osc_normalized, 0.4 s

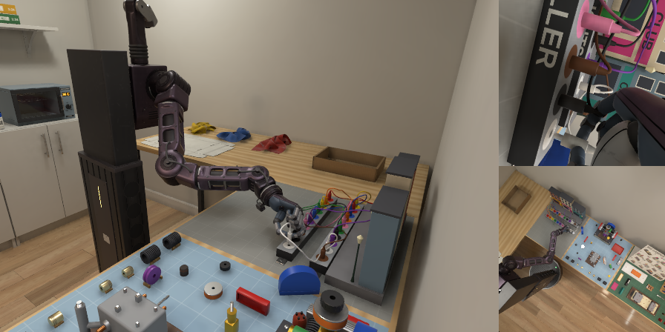R -26 -723 55, -74 -47 -48, 52 -85 4, 1, tips 16 29 90, 17 48 92, 6 38 53, -9 36 47, -19 35 43. Base. Camera -612 -1045 490, 74 58 -35, 63 -78 3

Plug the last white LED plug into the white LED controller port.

[0.002, 0.003, -0.029, -0.027, 0.016, 0.013, 1.00, 0.000, 0.000, 0.000, 0.000, 0.000, 0.000, 0.000, 0.000, 0.000, 0.000, 0.000, 0.000, 0.000, 0.000, 0.000, 0.000, 0.000, 0.000]
